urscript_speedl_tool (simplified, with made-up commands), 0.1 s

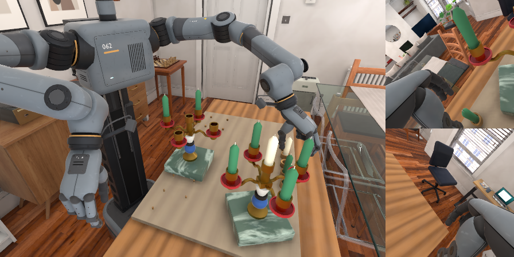R -208 385 290, 0 100 1, 0 1 -100, 28, tips 16 16 123, 26 76 125, 6 43 75, -13 40 67. L 306 396 507, 1 100 0, -75 1 66, 53, tips 16 -12 124, 27 -81 125, 6 -82 124, -13 -40 67. Base. Camera 567, -1 53 85, 100 1 0

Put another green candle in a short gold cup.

right: speedl(in_tool([0.000, 0.000, 0.000, 0.00, 0.00, 0.00]), a=5)
right: rq_move(183)
right: set_thumb([0.000, 0.000, 0.000])
right: set_index([0.000, 0.000, 0.000])
right: set_middle([0.000, 0.000, 0.000])
right: set_ring([0.000, 0.000, 0.000])
left: speedl(in_tool([-0.003, -0.014, 0.047, 0.00, 0.00, 0.00]), a=5)
left: rq_move(115)
left: set_thumb([0.000, 0.000, 0.000])
left: set_index([0.000, 0.000, 0.000])
left: set_middle([0.000, 0.000, 0.000])
left: set_ring([0.000, 0.000, 0.000])
set_base([0.000, 0.000, 0.00])
